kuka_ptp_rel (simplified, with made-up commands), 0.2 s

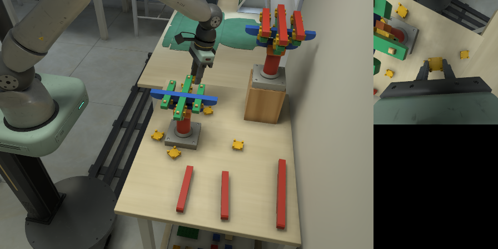R joints -25 42 9 84 -7 65 5, 518 279 891, -16 -10 -98, -50 87 -1, 33. Torso joints 485. Base. Camera 658 -592 1524, -14 70 -70, 98 20 1

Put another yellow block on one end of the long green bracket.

PTP_REL {A1 0.20, A2 -3.26, A3 -1.10, A4 -1.20, A5 2.72, A6 3.98, A7 5.68}
GRIP(23.2)
